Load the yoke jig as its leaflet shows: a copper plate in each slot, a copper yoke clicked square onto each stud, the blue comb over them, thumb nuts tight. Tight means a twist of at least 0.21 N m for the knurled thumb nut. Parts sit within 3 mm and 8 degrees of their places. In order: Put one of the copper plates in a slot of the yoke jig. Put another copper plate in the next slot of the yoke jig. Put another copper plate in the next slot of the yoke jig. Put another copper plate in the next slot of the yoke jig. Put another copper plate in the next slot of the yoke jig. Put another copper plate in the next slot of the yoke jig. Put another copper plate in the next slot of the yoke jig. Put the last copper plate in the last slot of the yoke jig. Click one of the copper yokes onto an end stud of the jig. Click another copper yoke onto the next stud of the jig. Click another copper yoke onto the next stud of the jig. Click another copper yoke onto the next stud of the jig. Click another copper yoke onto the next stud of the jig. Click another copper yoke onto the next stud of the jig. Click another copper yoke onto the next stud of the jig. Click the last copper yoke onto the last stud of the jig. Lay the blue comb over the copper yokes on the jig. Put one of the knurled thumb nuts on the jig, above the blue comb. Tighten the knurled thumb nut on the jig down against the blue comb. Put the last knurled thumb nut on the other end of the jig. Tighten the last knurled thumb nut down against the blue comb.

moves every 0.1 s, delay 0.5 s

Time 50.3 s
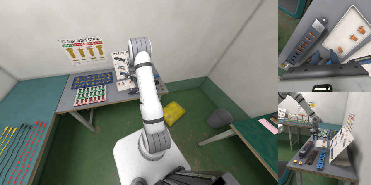C550 R479667432505599510408500539035e494550356

R472519512503477501500
R481532508502485501500
R491536504501492501500
R498530501
R501516499
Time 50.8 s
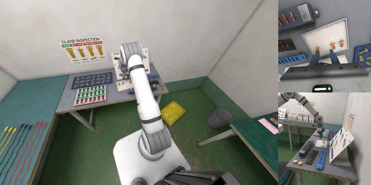C550 R458667440497598518402500480035e485557359

R501505500
hold
hold
R500505499
R500511499500501500500
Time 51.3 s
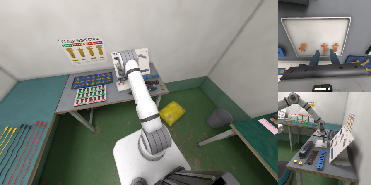C550 R451683443492598519408500461035e482568364

R500513499
R500510500
R500505500
hold
R500501500500500500497
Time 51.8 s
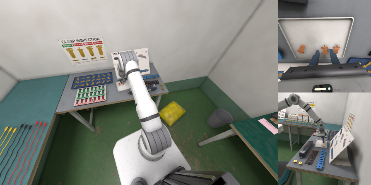C550 R451685443492598519408500461035e482569365

hold
hold
R500501500500500500497
hold
R500501499500500500497
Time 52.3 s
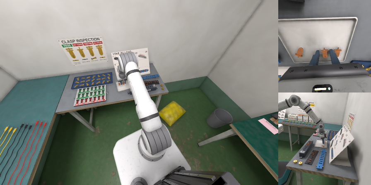C550 R451688443492598519408500462035e481571366

hold
R500501499500500500497
hold
hold
hold
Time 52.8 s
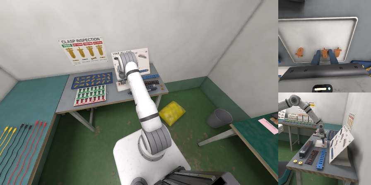C550 R451688443492598519408500462026e481571366

hold
R500490500
R500477500
R500462500
R502455499499502500500
R509456496495508498500
R518464493491514497500
R526477490486520497500
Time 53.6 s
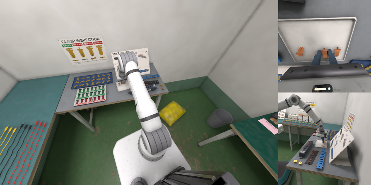C550 R451683443492598519408500462025e482568364

R532490488483525497500
R534497486482527499500
R534498486482528500500
R534498486482528502500
R534499486482527504500
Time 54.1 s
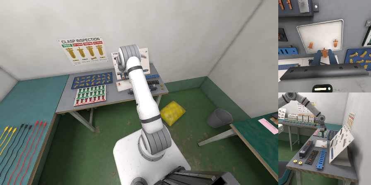C550 R458664440498600508402500480025e486558360

R535498486483527506500
R535498486484527507500
R534498486484528509500
R534498486485528511500
R534498486487527512500
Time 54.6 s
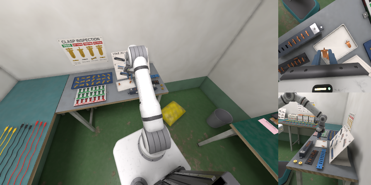C550 R476663433492597477405500531025e497562366

R534497486489527513500
R534498486490527515500
R534499487491527515500
R532505488493525514500
R526511490495521513500
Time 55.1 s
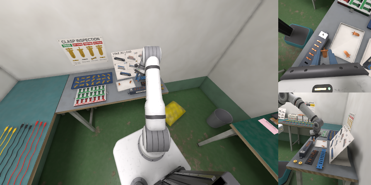C550 R494662425459584464433500574025e517563368

R515519494497512508500
R505522498
R500515499
R500505499
hold
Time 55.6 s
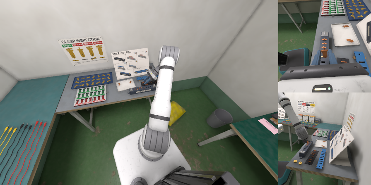C550 R511663419425564480474500597025e537563365

hold
R500505500
R500510500
R503510501501500497500
R505508502502500494500
